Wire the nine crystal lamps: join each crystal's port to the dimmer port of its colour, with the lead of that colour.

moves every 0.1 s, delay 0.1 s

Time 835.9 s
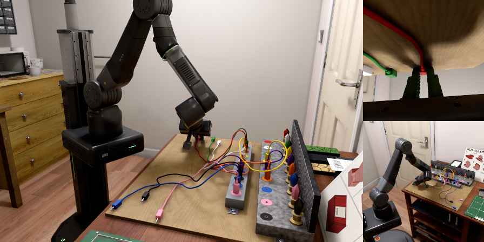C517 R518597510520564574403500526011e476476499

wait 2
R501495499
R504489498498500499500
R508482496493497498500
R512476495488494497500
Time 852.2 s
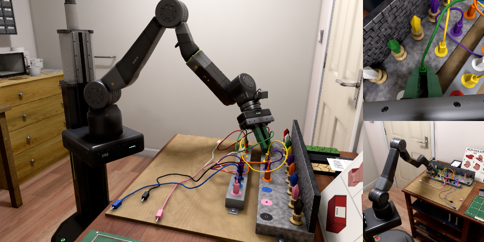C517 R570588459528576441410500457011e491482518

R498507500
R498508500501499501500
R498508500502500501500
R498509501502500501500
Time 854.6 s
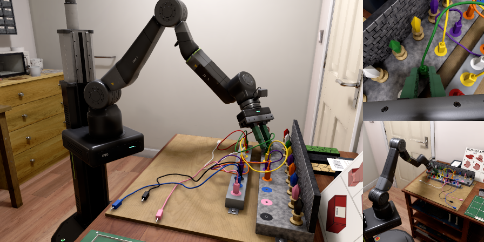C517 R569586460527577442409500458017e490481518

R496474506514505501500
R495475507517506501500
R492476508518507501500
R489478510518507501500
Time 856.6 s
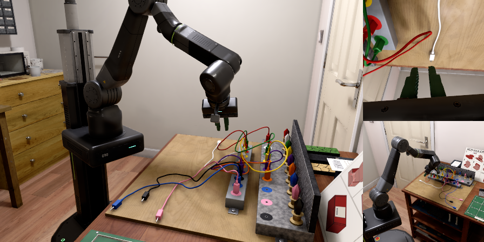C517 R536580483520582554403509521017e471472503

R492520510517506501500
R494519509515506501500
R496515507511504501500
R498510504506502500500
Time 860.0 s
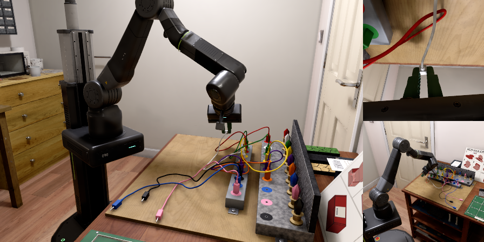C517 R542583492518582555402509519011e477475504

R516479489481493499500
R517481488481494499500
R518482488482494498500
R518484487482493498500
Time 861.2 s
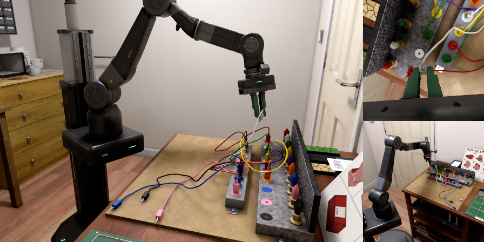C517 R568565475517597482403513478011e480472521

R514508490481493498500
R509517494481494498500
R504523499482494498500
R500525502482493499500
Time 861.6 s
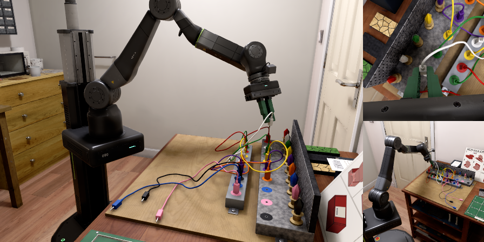C517 R574570471522588458406507466011e485475524

R498526504484494499500
R498525503487495498500
R499521502493497499500
R499515501
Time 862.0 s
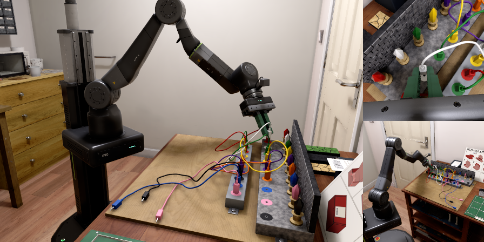C517 R574582472527577442410500457011e489479526

R499508500
hold
hold
hold
R498499500499499499500
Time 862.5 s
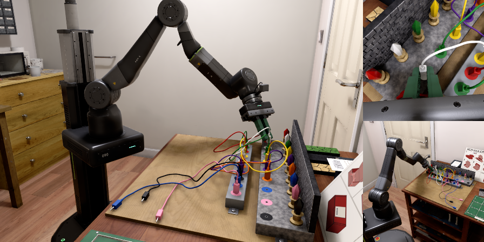C517 R574585473527576442410500457011e491481526

R498500500
R498502499
R499504499
R499506500
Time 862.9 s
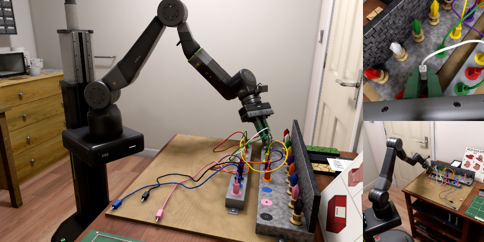C517 R574586472529576441410500456011e491481526

R499506500
R499505500
hold
hold
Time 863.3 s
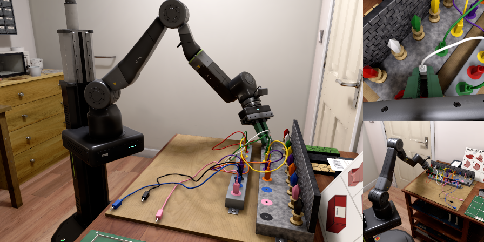C517 R574588472529576441410500456011e493482525

R498503500
R498506500501500500500
R498509500
R498509500502500501500
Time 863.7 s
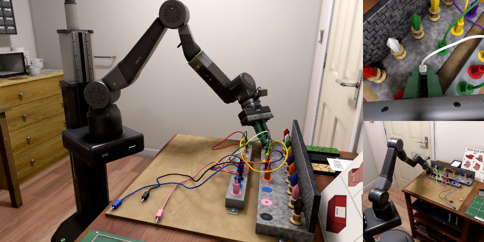C517 R574590472529576441410500456011e493483525

R498509500
R498510500502501502500
R498511500
R498510500502500501500
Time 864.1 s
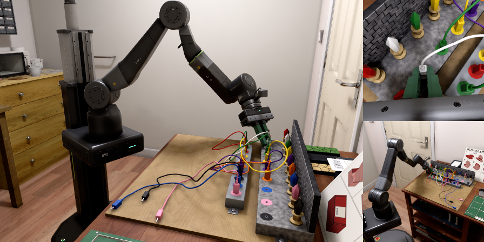C517 R574590472528576441410500457011e494483525

R498505500
R498501500500500500500
R498499500
hold
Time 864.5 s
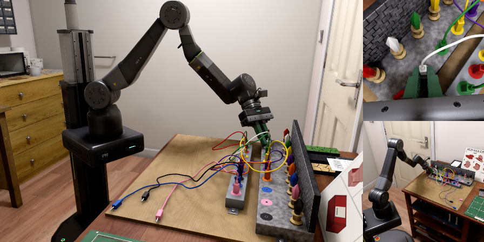C517 R574590472528575441410500457011e494483525

hold
R498499500500500500510
R498499500500500500506
hold
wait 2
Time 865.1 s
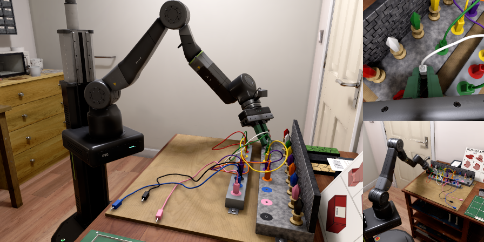C517 R574590472529576441410500457011e493483525

R499499500
hold
hold
hold
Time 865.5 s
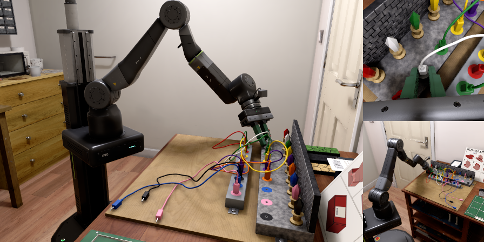C517 R573590472528576441410500457017e493483525

R498493501
R498486503500499501500
R497476506500496504500
R495469507500493507500
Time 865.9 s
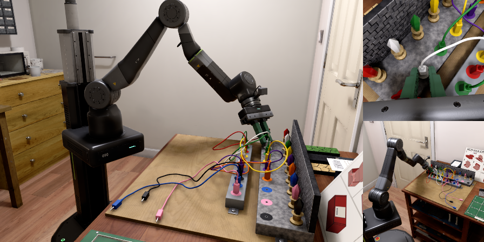C517 R573587473528576441410499456016e492481526

R492464506500490510500
R489465503500488512500
R482469498500487513500
R475474492499487513500
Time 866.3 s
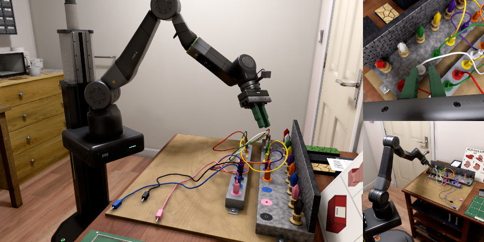C517 R570573475526580445418487444017e484474528

R470484486499487514500
R468493483499487514500
R468500480499487513500
R468503480500486513500
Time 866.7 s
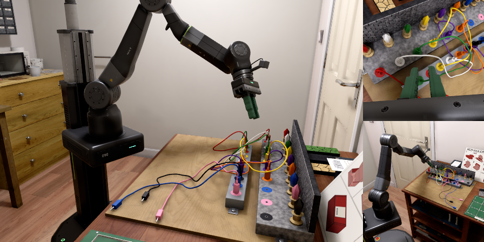C517 R559566470519584449435472429017e475468527

R467505479500487514500
R467505479499487514500
R468505480499487513500
R468504480499487513500
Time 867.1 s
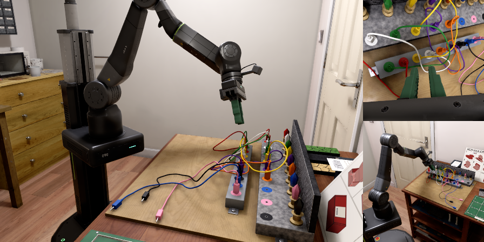C517 R545568461512587452458460418017e470465523

R468505479499487514500
R468505479500487513500
R468505480500487513500
R468504480499487513500
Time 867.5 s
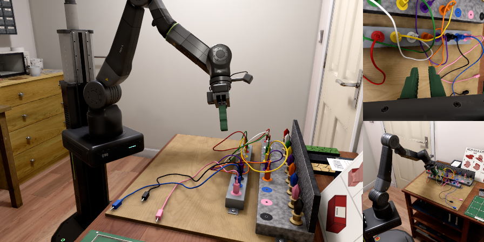C517 R531570452504588453484454413017e466464518

R468504479499486513500
R468504479499486514500
R469505480499487514500
R469505480499487513500
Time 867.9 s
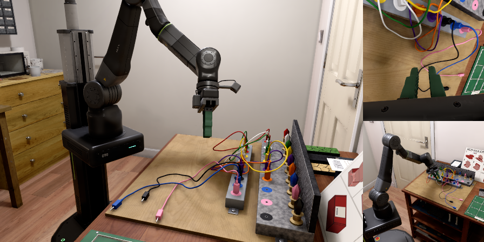C517 R518573443497588452512453413017e463464514

R468505480499487513500
R467505480499487513500
R469505480499487513500
R469504480499487513500
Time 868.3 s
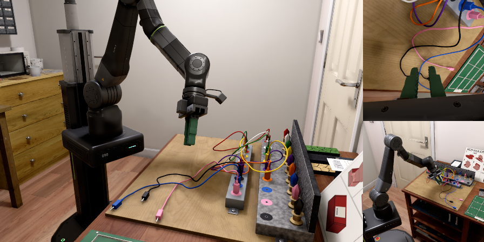C517 R504575434489586450538457418017e461464509

R469504480499487514500
R468505480500487514500
R469507479500487513500
R469508479499487513500
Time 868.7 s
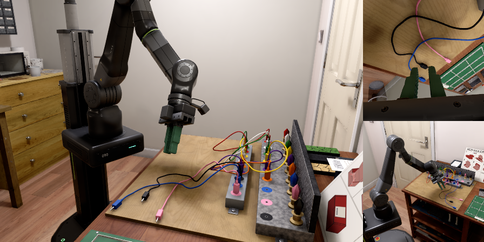C517 R491578425482583447562468428017e459465504

R470510479499487513500
R472511479499487513500
R473513479499487513500
R473514480499487513500
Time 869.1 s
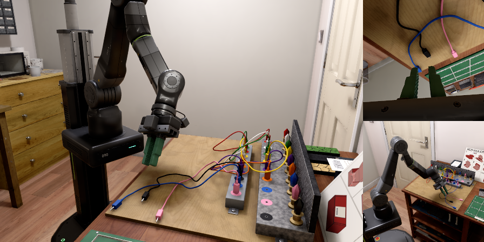C517 R478582415477578442580482443017e457467496

R475515480499487512500
R478514482499488511500
R484511487499492507500
R490506493500496504500
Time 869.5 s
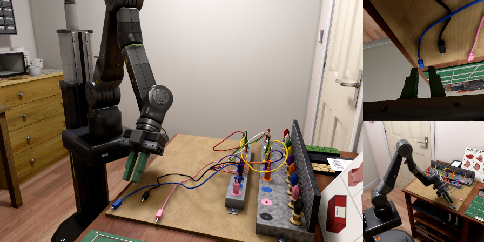C517 R467589406474573437591497460017e454471486

R496502497
hold
hold
hold
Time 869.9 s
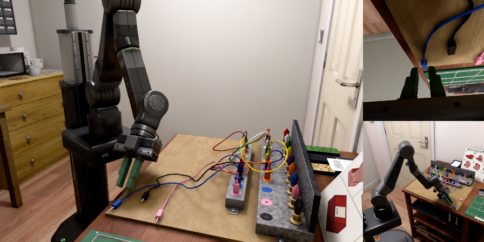C517 R465591404474572436593501463017e453473483

hold
hold
R500499501
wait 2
R499501499
R498503496
R496507492
R495509489
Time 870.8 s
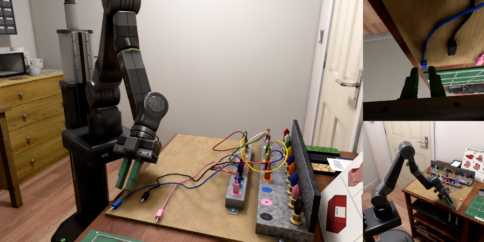C517 R464592402474572436593501463017e454473482

R494510487
R494509487
R496507491
R498504495
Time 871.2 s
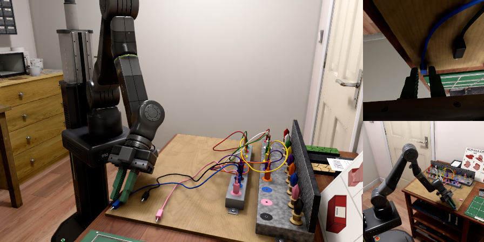C517 R462596397474572436593501463017e453477476

R499501498
hold
hold
R499499501499500500483
hold
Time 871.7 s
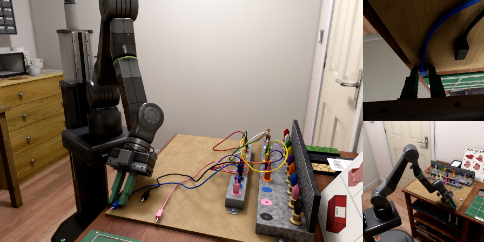C517 R462597396474572436593501463017e453478475

R500499501500500500500
hold
hold
hold
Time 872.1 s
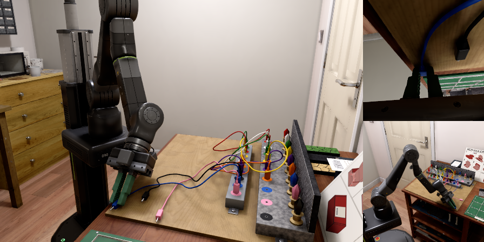C517 R461597396474572436593501463011e453478475

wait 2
R502494501
R506487501501501499500
R513476502505502495500
R519468504510504492500
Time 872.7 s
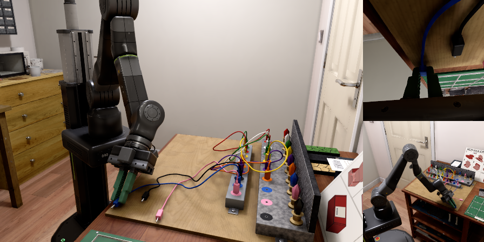C517 R463595396474573436593500462011e453477477

R525465507512505490500
R531468509513506489500
R536472511514506489500
R540476513515505489500
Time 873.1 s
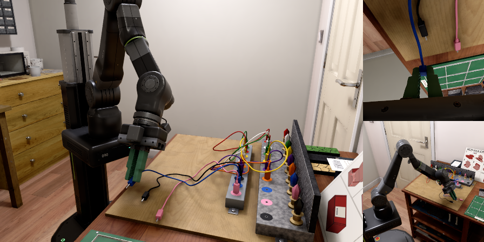C517 R473581398482585451589493456011e454470487

R542481514515505488500
R542485515514506488500
R541487514514506488500
R541487514514506488500
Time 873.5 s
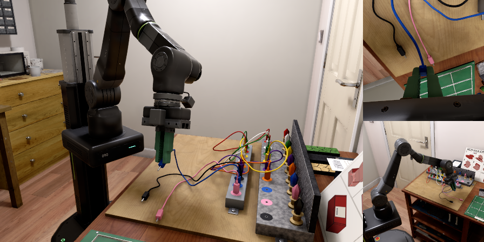C517 R491572403494596471584489447011e457470490

R541487514515506488500
R541488513515506488500
R542489511514506488500
R542491508514506488500
